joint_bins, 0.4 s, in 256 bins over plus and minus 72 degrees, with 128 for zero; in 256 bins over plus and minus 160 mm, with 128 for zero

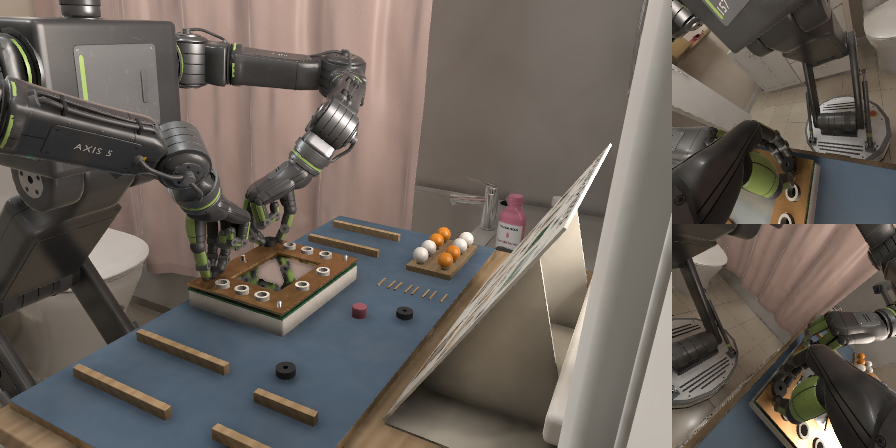R joints 98 43 -114 114 119 -44 -53, 355 -78 66, -1 -1 -100, -27 96 -1, 18, tips 14 30 124, 24 63 126, 6 62 125, -10 42 58, -22 41 53. L joints 86 36 -97 102 121 -72 -82, 354 73 67, 1 0 -100, 76 64 0, 17, tips 15 -31 124, 24 -63 125, 6 -62 124, -10 -43 56, -22 -42 51. Torso joints 357. Base. Camera 894 -661 423, -46 82 -34, 87 50 3

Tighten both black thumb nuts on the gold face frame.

147 127 102 145 78 160 213 7 128 128 128 128 127 127 128 128 128 128 129 127 128 128 127 127 114 128 117 127 104 95 5 128 128 128 128 128 129 128 128 128 128 128 128 128 128 128 130 128 128 128
